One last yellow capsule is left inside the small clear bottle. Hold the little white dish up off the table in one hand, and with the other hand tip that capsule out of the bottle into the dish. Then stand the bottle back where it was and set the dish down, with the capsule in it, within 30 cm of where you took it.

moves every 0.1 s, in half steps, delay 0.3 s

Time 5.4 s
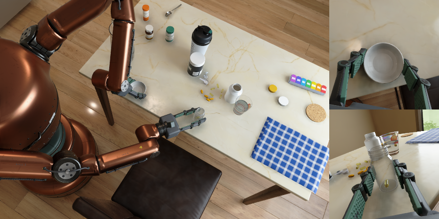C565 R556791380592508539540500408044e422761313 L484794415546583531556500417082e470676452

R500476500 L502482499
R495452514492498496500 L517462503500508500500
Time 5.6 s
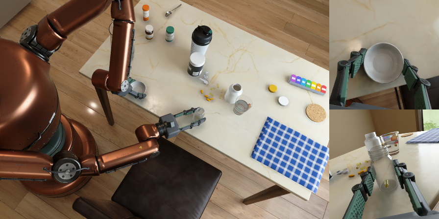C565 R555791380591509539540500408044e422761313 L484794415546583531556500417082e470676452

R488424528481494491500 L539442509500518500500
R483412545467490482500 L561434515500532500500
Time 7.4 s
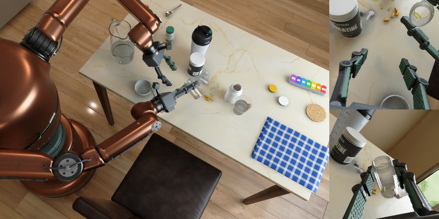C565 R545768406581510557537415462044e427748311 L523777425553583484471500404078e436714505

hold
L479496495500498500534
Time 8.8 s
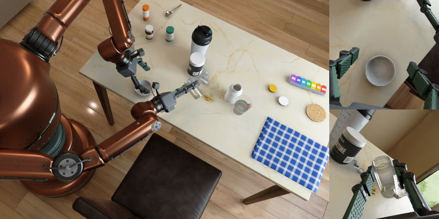C565 R545768406582509557536415462044e427749311 L494779418554584501503500400112e440708502

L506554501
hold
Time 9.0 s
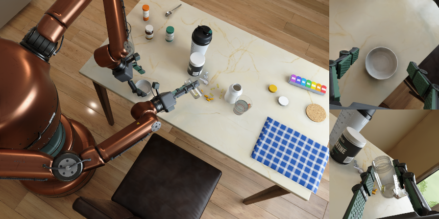C565 R545768406582510557536415462044e427748311 L490785417553585505509500400112e446700496

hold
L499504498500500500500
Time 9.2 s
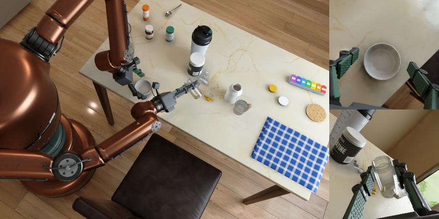C565 R545768406582510557536415462044e427749311 L491791417553585505510500400112e451692490

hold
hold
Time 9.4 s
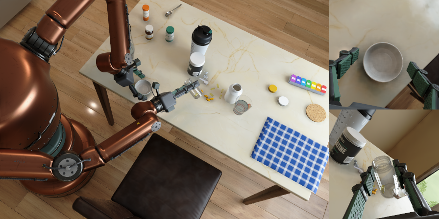C565 R545768406582510557536415462044e427748311 L491794417552585505510500401112e454689486

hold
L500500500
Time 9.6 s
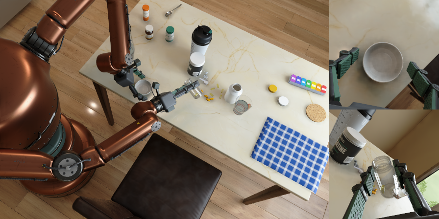C565 R545768406582510557536415462044e427748311 L491794417552585505510500401112e454689486

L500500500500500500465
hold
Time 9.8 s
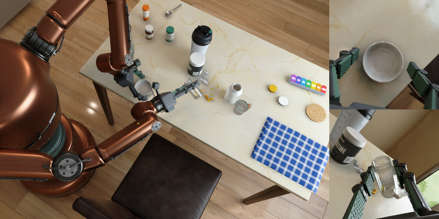C565 R545768406582510557536415462044e427748311 L491794417552585505510500401112e454688485

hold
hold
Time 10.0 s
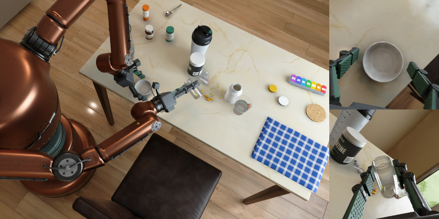C565 R545768406582510557536415462044e427748311 L491794417552585505510500401112e454688485

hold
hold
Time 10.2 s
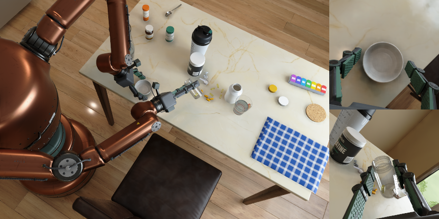C565 R545768406582510557536415462044e427748311 L491794417552585505510500401100e455688485

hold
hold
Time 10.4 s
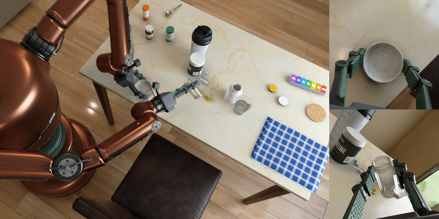C565 R545768406582510557536415462044e427748311 L491794417552585505510500401083e455688485

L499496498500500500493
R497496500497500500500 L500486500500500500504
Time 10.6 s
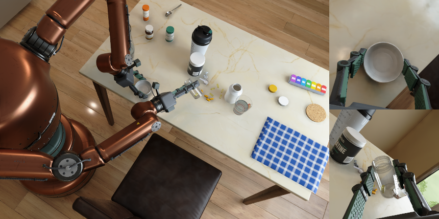C565 R545768406582510557536415462044e427748311 L491794417552585505510500401082e455688485

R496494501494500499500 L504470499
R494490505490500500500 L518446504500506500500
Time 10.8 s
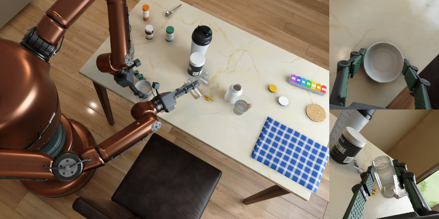C565 R545768406582510557536415462044e427748311 L491794417552585505510500401082e455688485

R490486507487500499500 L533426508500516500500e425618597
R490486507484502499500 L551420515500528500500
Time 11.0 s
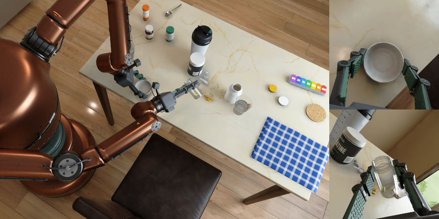C565 R545768406582510557536415463044e427748311 L491793417552585505510500401082e454688485

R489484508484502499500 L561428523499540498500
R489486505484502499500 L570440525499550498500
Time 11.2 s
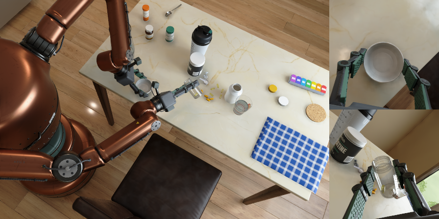C565 R545767407582511557536414465044e427748310 L492789417552585505509500400082e452692490

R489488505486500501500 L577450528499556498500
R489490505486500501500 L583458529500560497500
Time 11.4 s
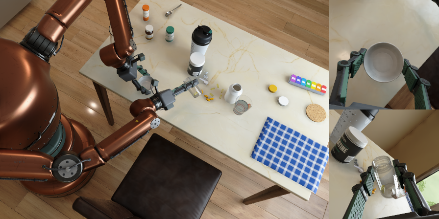C565 R544766407582513556536412468044e427748310 L496783418552586501501500400082e445703498

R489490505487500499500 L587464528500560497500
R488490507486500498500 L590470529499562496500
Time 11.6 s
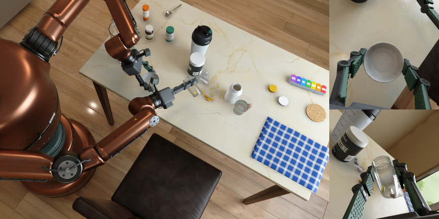C565 R543765408582515555536411472044e427749310 L501779420551586494488500401082e438712504

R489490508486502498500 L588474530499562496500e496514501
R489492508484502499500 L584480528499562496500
